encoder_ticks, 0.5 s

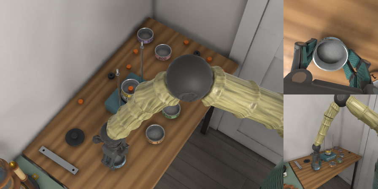R joints 128 -14 5 103 10 -23 21, 718 -76 37, 0 -1 -100, -29 -96 0, 78. Torso joints 608. Camera 444 425 1458, 16 -49 -86, -95 -32 0
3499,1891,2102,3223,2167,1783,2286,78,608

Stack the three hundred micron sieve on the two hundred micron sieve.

3576,1962,2078,3321,2139,1798,2237,68,608
